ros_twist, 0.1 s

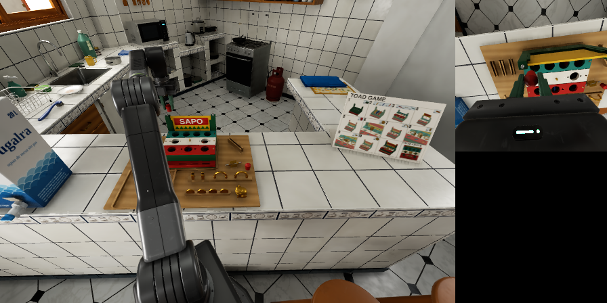R 743 -224 239, -1 0 -100, -53 -85 1, 27. Base. Head -32 42. Camera -96 -45 675, 63 -39 -67, -53 -85 0

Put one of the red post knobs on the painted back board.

twist: {linear: {x: 0.053, y: 0.033, z: -0.036}, angular: {x: 0.02, y: 0.00, z: 0.43}}
gripper: {position: 0.000}
cmd_vel: {linear: {x: 0.000, y: 0.000}, angular: {z: 0.00}}
head: {pan: 0.00, tilt: 0.00}
